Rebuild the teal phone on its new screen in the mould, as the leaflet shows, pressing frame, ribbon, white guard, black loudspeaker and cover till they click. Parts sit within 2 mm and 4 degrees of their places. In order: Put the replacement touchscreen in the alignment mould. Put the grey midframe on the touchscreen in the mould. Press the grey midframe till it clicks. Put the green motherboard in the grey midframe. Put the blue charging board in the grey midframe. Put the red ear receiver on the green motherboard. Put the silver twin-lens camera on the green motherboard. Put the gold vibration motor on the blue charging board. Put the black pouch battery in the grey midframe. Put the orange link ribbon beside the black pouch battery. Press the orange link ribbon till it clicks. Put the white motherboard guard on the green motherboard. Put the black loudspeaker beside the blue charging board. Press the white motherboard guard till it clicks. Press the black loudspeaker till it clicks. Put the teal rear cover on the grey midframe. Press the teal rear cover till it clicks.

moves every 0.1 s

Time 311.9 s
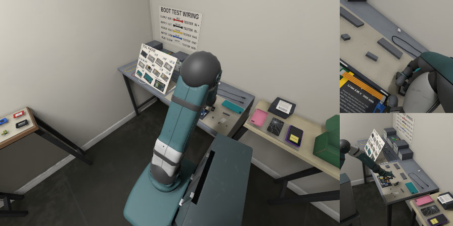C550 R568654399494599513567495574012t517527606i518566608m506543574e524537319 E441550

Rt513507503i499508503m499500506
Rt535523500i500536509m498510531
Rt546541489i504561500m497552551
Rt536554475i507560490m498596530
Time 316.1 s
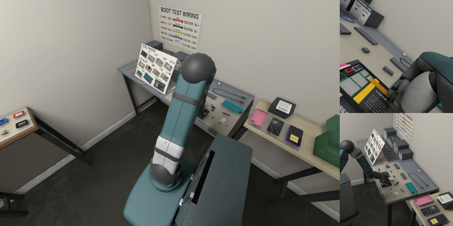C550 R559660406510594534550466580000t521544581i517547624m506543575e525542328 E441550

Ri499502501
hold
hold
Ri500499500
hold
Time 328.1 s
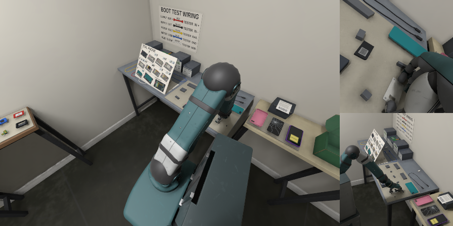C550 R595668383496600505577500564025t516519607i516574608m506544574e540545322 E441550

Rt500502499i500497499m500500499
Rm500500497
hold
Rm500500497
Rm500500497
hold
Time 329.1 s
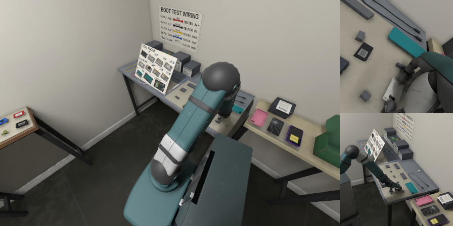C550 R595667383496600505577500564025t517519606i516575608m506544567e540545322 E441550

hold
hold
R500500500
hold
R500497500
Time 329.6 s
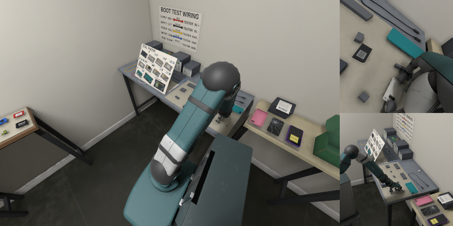C550 R595666383496600505577500564025t517519606i516575608m506544567e539544321 E441550

R500491500
R498483501
R495474502
R484474508500497500500
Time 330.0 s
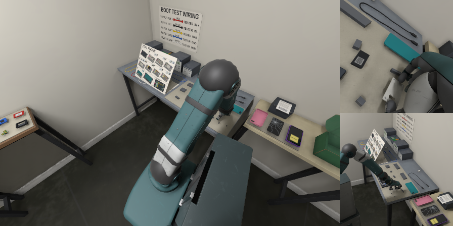C550 R594659384496600506577500564025t517519606i516575608m506544567e536541318 E441550

R467482517501493500500
R455490522501490500500
R452493521501490500500
R458494517501491500500
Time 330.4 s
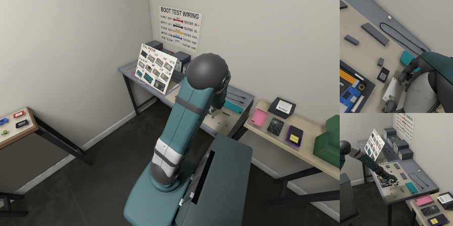C550 R578653391495600506569499573025t517519606i516575608m506544567e527537317 E441550

R468496512501493500500
R479498508
hold
hold
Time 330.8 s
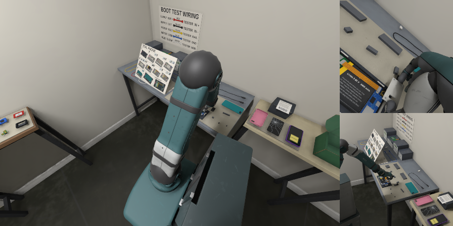C550 R569652394495600507564498577025t517519606i516575608m506544567e523536316 E441550

hold
R499500501500500500500
R499500500
B501500499
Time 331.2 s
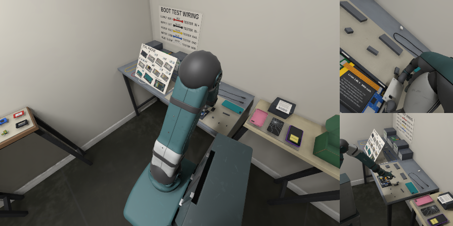C550 R568652394495600507564498577025t517519606i516575608m506544567e523536316 E441550

B509500492
B523500479
R499500501t499502500i501496499m500500499 B539499465
B550498455
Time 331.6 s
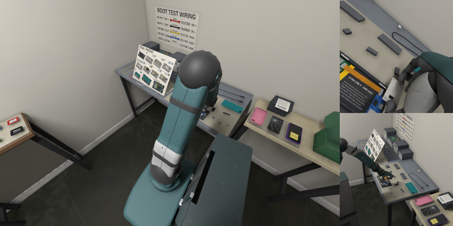C550 R568652394495600507564498577025t517519607i516575608m506544567e523536317 E441550

B554498452
B551498455
B542498462
B529499474
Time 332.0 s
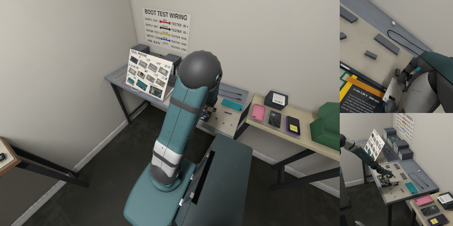C550 R569652394495600507564498577025t516519607i517574608m506544566e524536316 E441550

B513500490
R501500499
hold
hold
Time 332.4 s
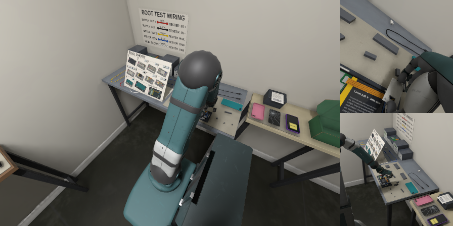C550 R568652394495600507564498577025t516519607i517574608m506544566e523536317 E441550

hold
hold
hold
R490501503500498500500
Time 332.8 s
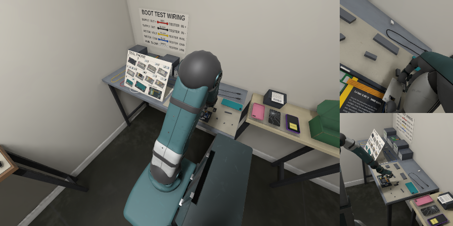C550 R568652394495600507564498577025t516519607i517574608m506544566e523536316 E441550

R479503507500496500500
R467505509500493500500
R459508511500491501500
R459511510500492501500
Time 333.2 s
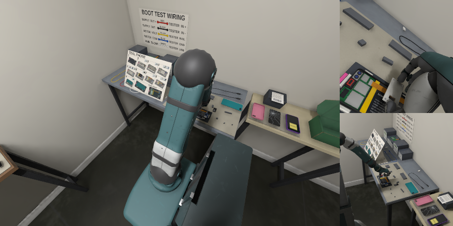C550 R556654397494600506556498583025t516519607i517574608m506544566e520535318 E441550

R466515508501493501500
R479516505
R491514502
R497508501
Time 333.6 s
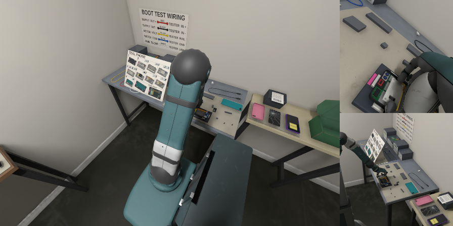C550 R547661399493600507551498586025t516519607i517574608m506544566e519537322 E441550

R499503500
hold
hold
R500503501499500501500
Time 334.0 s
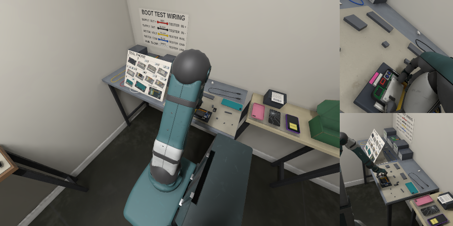C550 R546662399493600507551498586025t516519607i517574608m506544566e519538323 E441550

R500505501499501502500
hold
R500501500
hold
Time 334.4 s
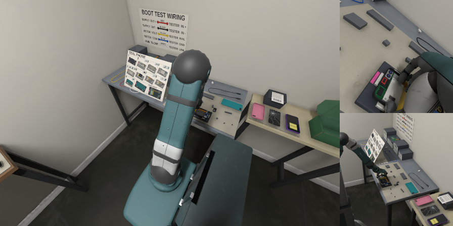C550 R546663399491599506552500585025t516519607i517574608m506544566e520538324 E441550

hold
R500501500500500500500t500501500i500499500
Rt501500500i500499500
Rt499498501i500502500
Rt499497501i500503500
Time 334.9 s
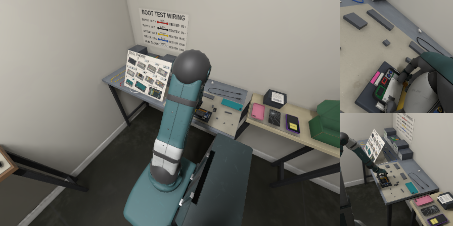C550 R546663399491599506552500585026t516518607i517575608m506544566e520538324 E441550

hold
Rt499497501
hold
Rt499497501
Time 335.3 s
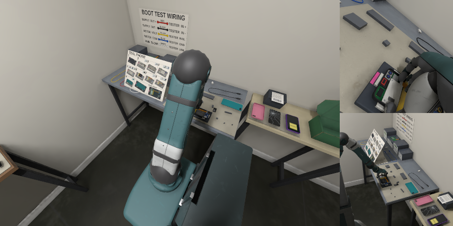C550 R546663400491599506552500585028t515517607i517577608m506544566e520538324 E441550

R499501499
Rt500496502
hold
hold
R500496499
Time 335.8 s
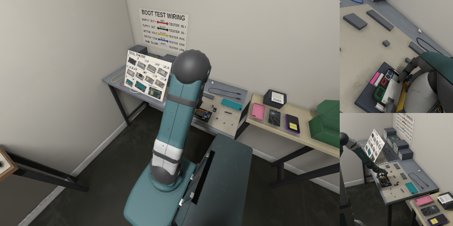C550 R546662400491599506552500585029t515516608i517577608m506544566e519538324 E441550

R501490497
R504487489500500499500t501500499i500501500m500500502
R508488482499500498500m500500505
R508489482499500498500t500502498m500500506
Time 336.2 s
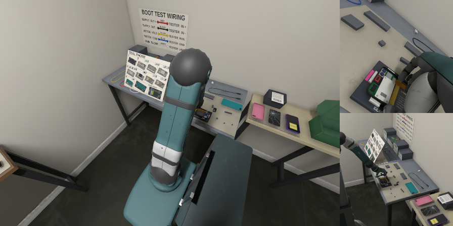C550 R548658395493600505552499585031t516514608i517578608m506544568e518535319 E441550

R505492486t500501499i499500500m500500505
R503496493499500499500m500500503
Rm500500502
R501500500500500500500
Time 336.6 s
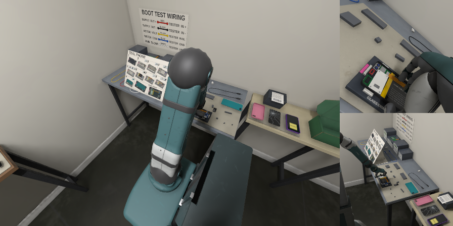C550 R549656392494600504552499585030t516515607i516578608m506544573e517534315 E441550

hold
R501500502t500501500
R504499512500501501500
R507499524501501501500
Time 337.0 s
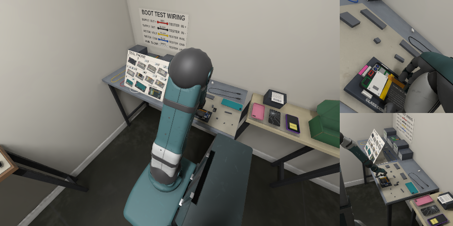C550 R550656394494600504553500585030t516516607i516578608m506544574e518534316 E441550

R511498538501501502500
R513497548501502503500
R514497553502502503500
R512497551502502502500
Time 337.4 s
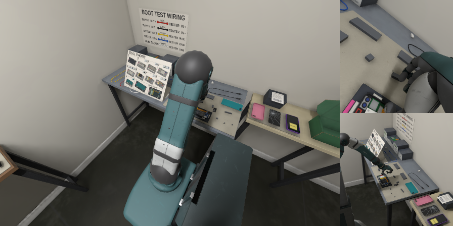C550 R555655413490599506555501584029t516516607i516578608m506544574e522540327 E441550

R509497541502502502500
R506498528
R503499514
R500500504501500500500
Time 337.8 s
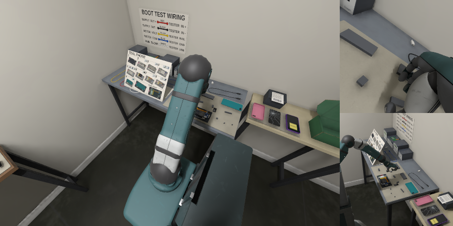C550 R558654426488599507556501583029t516516607i516578608m506544574e524546334 E441550

hold
hold
hold
B493500502
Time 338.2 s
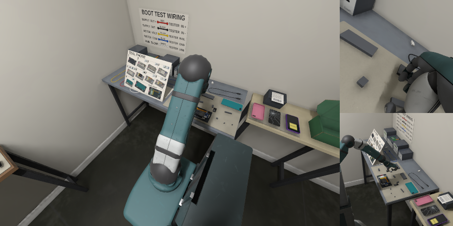C550 R557654426488599508556500583029t516516607i516578608m506544574e524546334 E441550

B482500507
R502499499 B469500512
B457499517
B447499520
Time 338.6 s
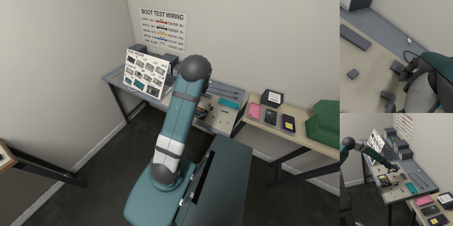C550 R558654426488599508556500583029t516516607i516578608m506544574e524546334 E441550

B441499521
B437499522
B436498523
B438498522
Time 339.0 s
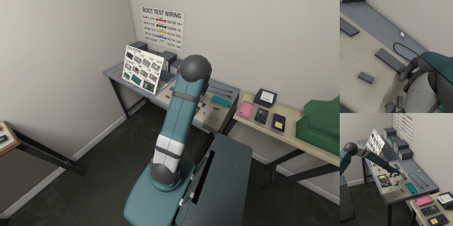C550 R558654426488599508556500583029t516516607i516578608m506544574e524546334 E441550

B443499519
B451499515
B461499513
B473499509
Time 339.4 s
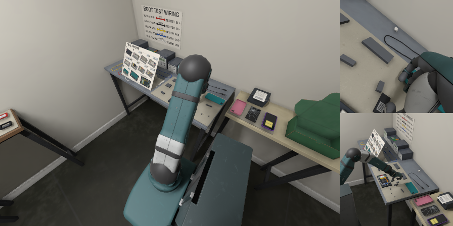C550 R557654426488599508556500583029t516516607i516578608m506544574e523546334 E441550

B486500504
hold
hold
hold
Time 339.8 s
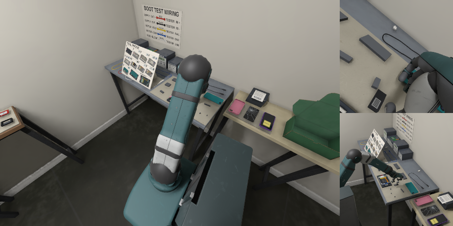C550 R558654426488599508556500583029t516516607i516578608m506544574e524546334 E441550

hold
R508510497500501499500
R514520496
R512523496499501499500
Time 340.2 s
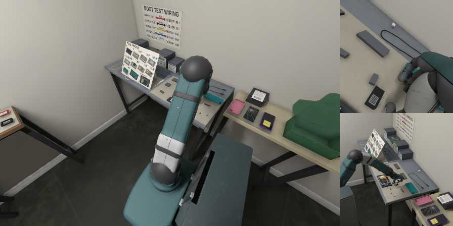C550 R561658425489599508557500582029t516516607i516578608m506544574e526548336 E441550

R506518498
R502511498
hold
hold
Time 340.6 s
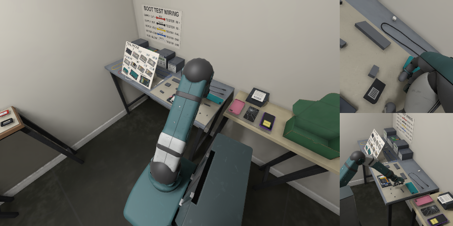C550 R562663424490599507557500582029t516516607i516578608m506544574e527550338 E441550

hold
R492503504501500501500
R484508507
R485512506501499501500
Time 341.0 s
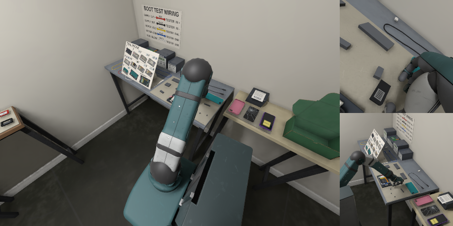C550 R559665426488599508557500582029t516516607i516578608m506544574e527551339 E441550

R492513503
R497509501
hold
hold
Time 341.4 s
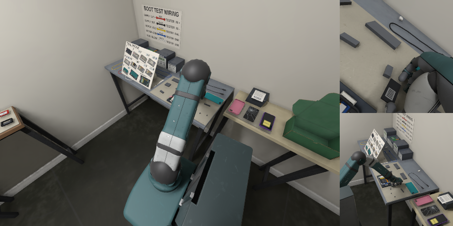C550 R557668427488599509556500583029t515517607i516578608m506544574e527552341 E441550

Rt501499500
Rt502505500i501496500
Rt502506500
Rt501505500i501495500
Rt500503500i500495500
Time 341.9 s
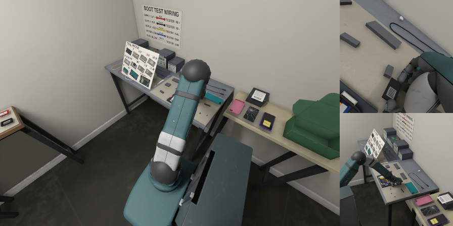C550 R557668427488599509556500583023t517521607i517574608m506544574e527552341 E441550

Ri500495500
Rt499499500i500498499
Rt500500499i501498498m500500497
Rt500501499
Rt500504499i500496499m500500497
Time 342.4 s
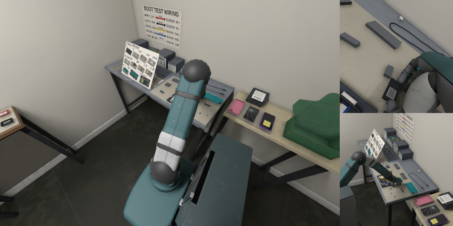C550 R557668427488599509556500583023t517520606i517573607m506544572e527553341 E441550

Rt500503500i500496500m500500497
Rm500500497
R500500500m500500497
R500496500
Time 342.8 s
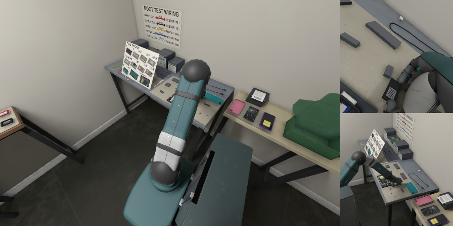C550 R557668427488599509556500583023t517520607i517572608m506544568e527552341 E441550

R500492500
R500492500
hold
hold
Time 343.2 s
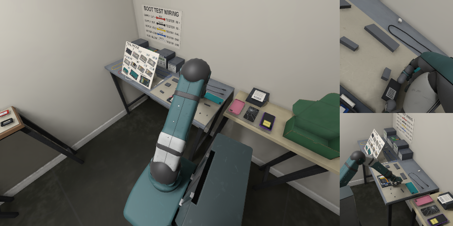C550 R557666426488599509556500583023t517520607i517572608m506544567e526551340 E441550

hold
R500494500
R499487499
R494477495500500500500
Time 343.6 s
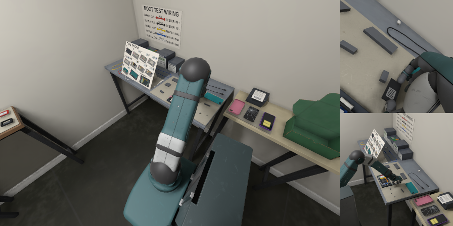C550 R556662426488599509556500583023t517520607i517572608m506544567e525550338 E441550

R487472490
R474478478501499501500
R463488466502498501500
R459493460502497501500
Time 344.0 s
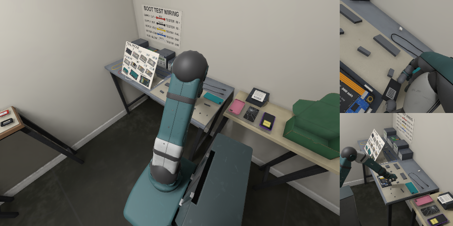C550 R545654415487598511555498584023t517520607i517572608m506544567e519541328 E441550

R461494461501497501500
R470496469501498501500
R479497479
R489499490500500501500t500503499m500500499
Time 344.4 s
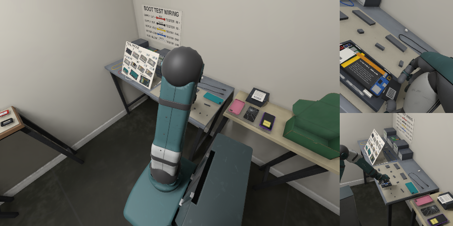C550 R534652403485598513552497585023t517520607i517572608m506544567e513534318 E441550

Ri501497499
Rt500502499
Rm500500501
R499500500i500497499
hold
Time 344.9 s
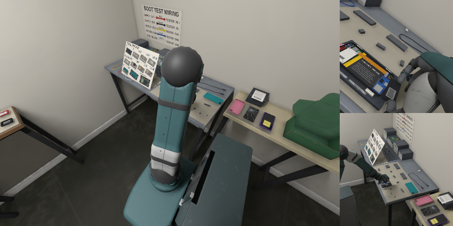C550 R533652403485598512553497585023t517520607i517572608m506544567e513534317 E441550

R499500500
hold
R499500500
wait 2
B501500499
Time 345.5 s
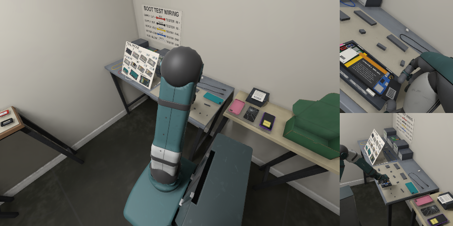C550 R533652403485598512553498585023t517520607i517572608m506544568e513534317 E441550

B510500490
B525499474
R499501501 B539499459
B544498453
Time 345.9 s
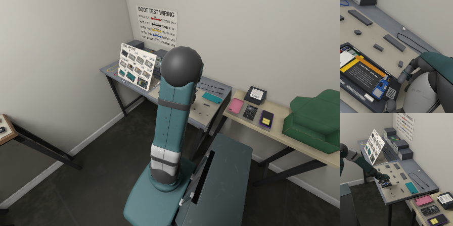C550 R533652403485598512553497585023t517520607i517572608m506544568e513534317 E441550

B540498457
B528499470
hold
R500499499
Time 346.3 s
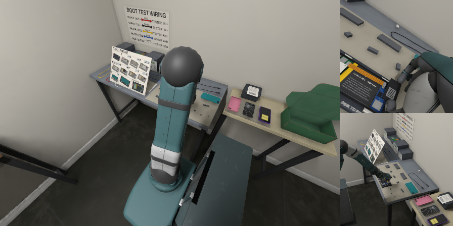C550 R534652402485598512553498585023t517520607i517572608m506544568e514534317 E441550

hold
hold
hold
R501500500500500500500
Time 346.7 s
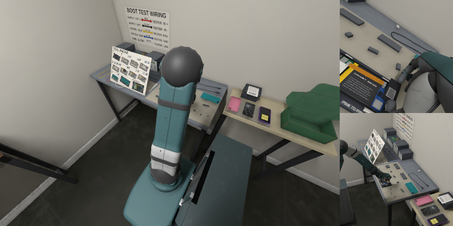C550 R533652403485598512553498585023t517520607i517572608m506544568e513534317 E441550

hold
hold
R498511501
R496522502500500501500
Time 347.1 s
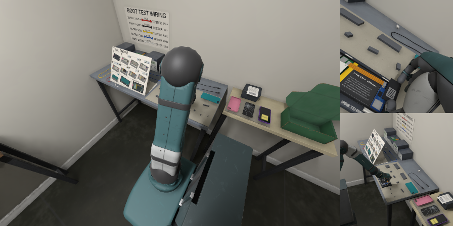C550 R533654403484598512552498585023t517520607i517572608m506544568e513534319 E441550

R496523502
R498517501
R499509499
R500503500
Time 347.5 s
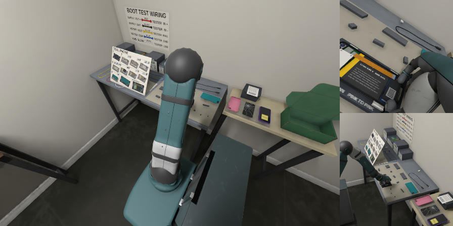C550 R532661403484598512552498585023t517520607i517572608m506544568e514538325 E441550

hold
hold
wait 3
R501499500
hold
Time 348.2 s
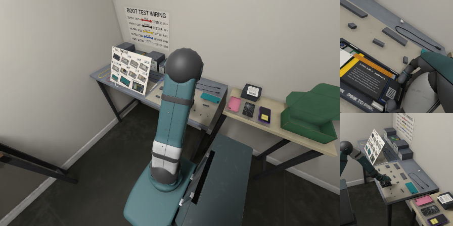C550 R532661403484598512553498585023t517520607i517572608m506544568e515538325 E441550

R500500500
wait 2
R500503500
R499506500
hold
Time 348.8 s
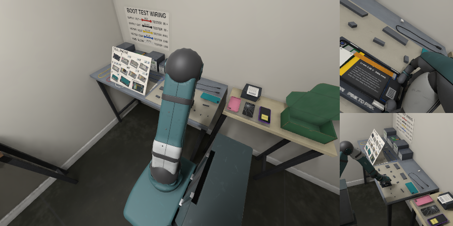C550 R532663403484598512553498585023t517520607i517572608m506544568e515538326 E441550

hold
hold
Ri501498499
Rt500501500i500499500
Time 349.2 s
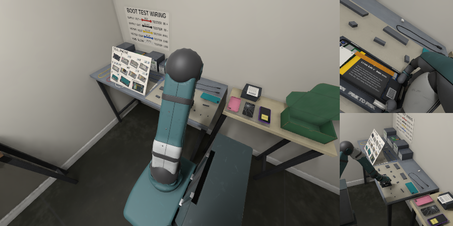C550 R532663403484598512552498585023t517521606i517573608m506544568e515538326 E441550

Rt500499500i500501500
Rt498497500i499503500
Rt498496500
hold
